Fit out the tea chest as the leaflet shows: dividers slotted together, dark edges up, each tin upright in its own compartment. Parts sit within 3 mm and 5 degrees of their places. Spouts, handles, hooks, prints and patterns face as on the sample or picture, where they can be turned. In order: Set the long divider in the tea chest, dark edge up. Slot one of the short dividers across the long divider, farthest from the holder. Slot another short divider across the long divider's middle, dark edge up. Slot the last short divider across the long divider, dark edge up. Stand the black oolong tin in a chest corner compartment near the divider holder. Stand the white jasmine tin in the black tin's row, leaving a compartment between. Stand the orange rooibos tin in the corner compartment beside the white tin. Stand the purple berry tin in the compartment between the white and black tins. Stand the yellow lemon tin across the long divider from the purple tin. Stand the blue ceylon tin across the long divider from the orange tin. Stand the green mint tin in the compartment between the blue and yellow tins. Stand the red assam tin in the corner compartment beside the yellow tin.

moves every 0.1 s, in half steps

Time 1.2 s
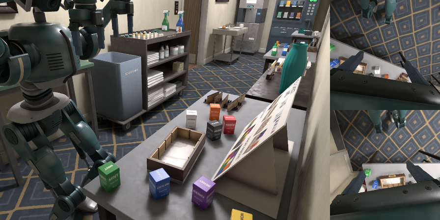C526 R437539440500600500536500593110e390499385 L455534501500600500535500594110e445493574

R500494500
hold
hold
R500498500
hold
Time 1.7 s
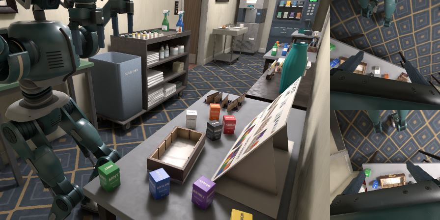C526 R437539440500600500536500593110e390497385 L455534501500600500535500594110e445491574

B503501499
B511503494
B524505488
B537508482
